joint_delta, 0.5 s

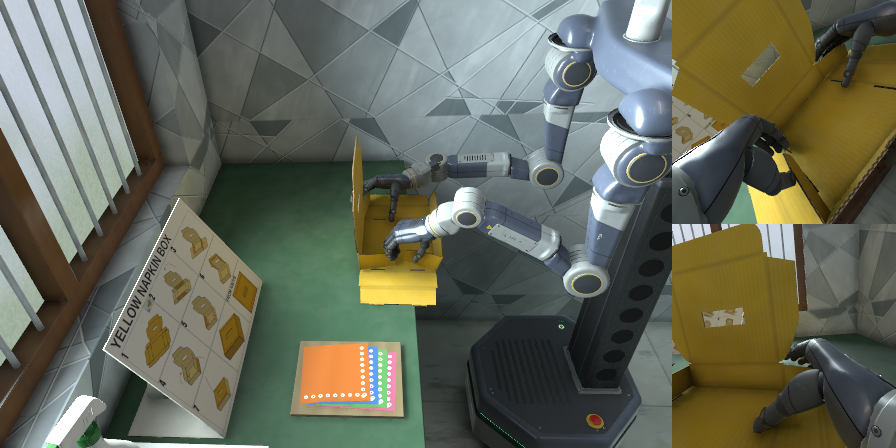R joints 0 5 6 79 83 -33 -42, 576 -109 836, 46 71 -54, 86 -20 47, 96, tips 25 -12 123, 21 98 126, 4 107 125, -12 106 122, -26 95 106. L joints -2 9 -6 106 10 -72 -12, 493 104 852, 13 -5 -99, -92 37 -13, 34, tips 15 -22 124, 21 -71 125, 4 -72 125, -12 -72 122, -28 -74 109. Torso joints 574. Base. Camera 560 1091 1730, 8 -78 -62, -100 -6 -6

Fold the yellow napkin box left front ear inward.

R495496498486534506452500t487491495i500499500m500500500r500500500l499500500 L459480466509485514525499t500499500i500500500m500501501r500499500l500500500 B500500500
